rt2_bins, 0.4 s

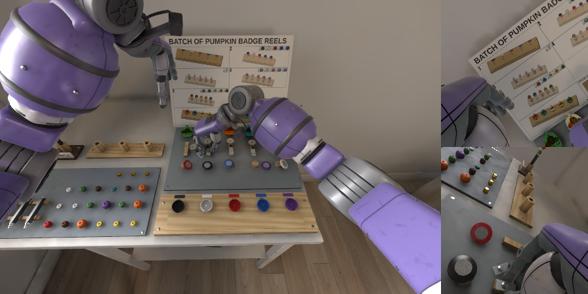R 556 41 16, 0 -1 -100, 19 98 -1, 9, tips 15 34 124, 24 56 126, 7 60 125, -10 41 64. L 563 125 236, -1 0 -100, -100 0 1, 96, tips 15 12 123, 21 -106 124, 4 -106 125, -13 -107 122. Base. Head 0 50. Camera 177 0 476, 64 0 -77, 0 -100 0

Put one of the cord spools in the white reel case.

0 119 128 146 128 128 128 255 128 128 128 128 126 128 128 128 128 128 129 126 128 128 128 128 128 128 0 128 128 128 128 128 128 128 128 128 128 128 128 128 128 128 128 128
